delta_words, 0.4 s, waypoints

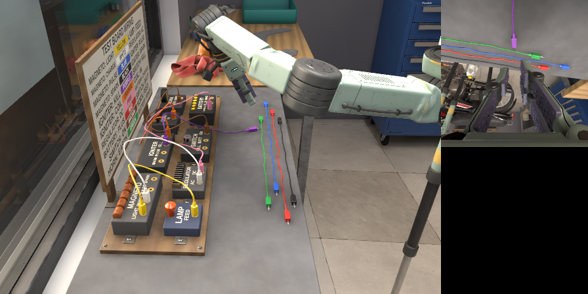R 74 477 1049, 43 89 14, -21 -5 98, 18. Base. Camera 594, -1 52 85, 100 2 0

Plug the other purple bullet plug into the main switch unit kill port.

R right 2 down 91 away 3 tipnear 1 ccw 3 tipright 7
